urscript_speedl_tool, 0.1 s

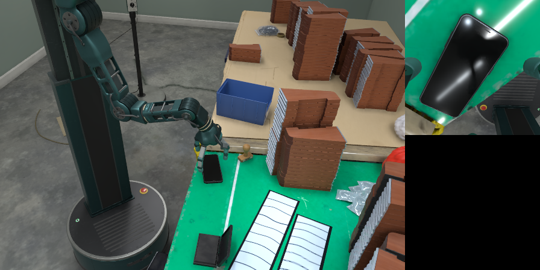R 35 873 980, 0 100 0, -99 0 -10, 118, tips 0 -68 152, 58 34 152, -58 34 152. Camera 1705, 1 61 79, 100 -2 0

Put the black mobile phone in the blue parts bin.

speedl(in_tool([-0.009, -0.003, 0.102, 0.00, 0.00, 0.00]), a=5)
rq_move(50)
set_thumb([0.000, 0.000, 0.000])
set_index([0.000, 0.000, 0.000])
set_middle([0.000, 0.000, 0.000])
